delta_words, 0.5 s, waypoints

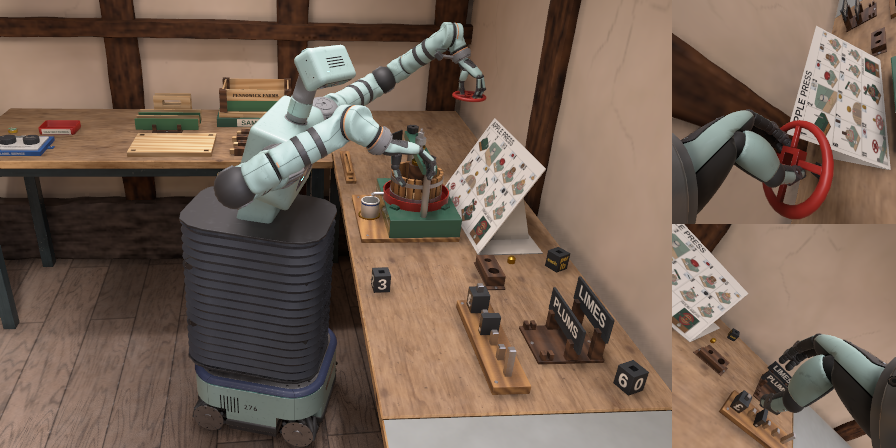R 198 578 1330, 34 94 1, 94 -34 5, 48, tips 13 9 104, 18 70 105, 3 69 105. L 454 581 2025, 1 100 1, -82 0 57, 27, tips 13 -15 104, 18 -53 105, 3 -55 105. Base. Camera 1689, 1 47 88, 100 -3 0

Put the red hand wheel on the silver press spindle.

R right 0 close 1t500500500i500500499m500500500 L left 112 up 23 near 155 cw 18 close 15t501481496i499511497m500508497 B500500500
